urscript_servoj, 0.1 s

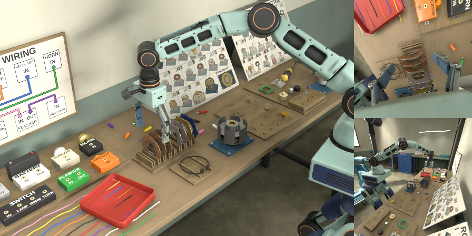R joints -7 55 36 64 -31 69 -39, 606 266 938, 1 0 -100, 98 -17 1, 118. Torso joints 355. Base. Camera -227 1211 1778, 52 -67 -53, -80 -60 -2
servoj([-0.1224, 0.9603, 0.6204, 1.1196, -0.5401, 1.2048, -0.6788])
rq_move(36)
set_torso([0.355])
set_base([0.000, 0.000, 0.0000])

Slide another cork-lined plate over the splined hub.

servoj([-0.1288, 0.9752, 0.5993, 1.1658, -0.5613, 1.1316, -0.6535])
rq_move(51)
